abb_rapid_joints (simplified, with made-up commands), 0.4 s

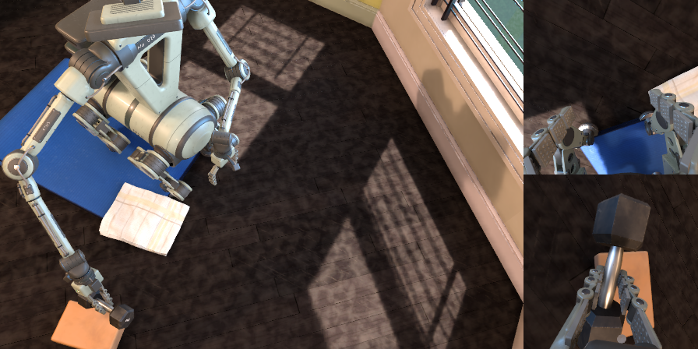R joints -10 67 -28 64 82 -20 -27, 397 -672 167, 42 -15 -89, 11 -97 22, 23. L joints 27 13 -62 96 30 -97 62, 407 -18 241, 0 0 -100, 0 -100 0, 116. Torso joints 11. Camera 1000 -649 1728, -27 42 -87, 80 60 4
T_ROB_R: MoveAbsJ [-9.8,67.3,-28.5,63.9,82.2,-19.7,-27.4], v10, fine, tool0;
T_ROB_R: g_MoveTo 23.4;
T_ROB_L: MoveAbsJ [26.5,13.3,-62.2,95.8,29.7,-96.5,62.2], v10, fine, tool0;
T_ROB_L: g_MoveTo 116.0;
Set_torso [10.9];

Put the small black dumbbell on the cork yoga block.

T_ROB_R: MoveAbsJ [-10.7,62.5,-19.3,50.2,101.9,-24.7,-59.4], v200, fine, tool0;
T_ROB_R: g_MoveTo 0.0;
T_ROB_L: MoveAbsJ [26.5,13.4,-62.2,95.8,29.6,-96.4,62.2], v10, fine, tool0;
